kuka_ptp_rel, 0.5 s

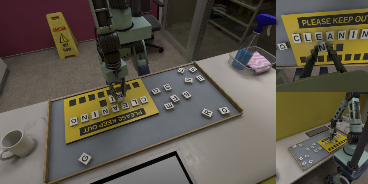R joints 35 34 18 124 -23 25 -11, 404 -130 838, 0 0 -100, 21 -98 0, 32. Torso joints 368. Base. Camera 904 -190 1400, -64 20 -74, 33 94 -4

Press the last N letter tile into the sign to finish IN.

PTP_REL {A1 8.72, A2 2.82, A3 -3.07, A4 -2.64, A5 1.25, A6 -0.90, A7 -2.53}
GRIP(22.0)
